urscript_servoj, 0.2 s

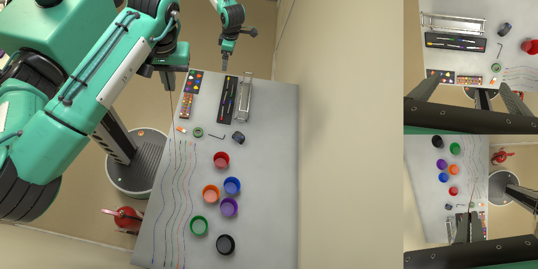R joints 119 40 -86 110 118 -104 -28, 471 -156 716, 2 -3 -100, -98 -21 -1, 4. L joints 76 54 -78 109 82 -93 54, 556 272 428, 0 0 -100, 0 -100 0, 110. Torso joints 918. Camera 656 -499 1182, -13 44 -89, 96 28 0
servoj([2.0823, 0.6955, -1.5038, 1.9236, 2.0568, -1.8117, -0.4912]) # right
rq_move(246) # right
servoj([1.3313, 0.9348, -1.3682, 1.8976, 1.4338, -1.6185, 0.9437]) # left
rq_move(0) # left
set_torso([0.918])

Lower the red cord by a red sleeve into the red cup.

servoj([2.1083, 0.5870, -1.5450, 1.7679, 2.0446, -1.8039, -0.5483]) # right
rq_move(254) # right
servoj([1.3314, 0.9357, -1.3678, 1.8986, 1.4341, -1.6184, 0.9440]) # left
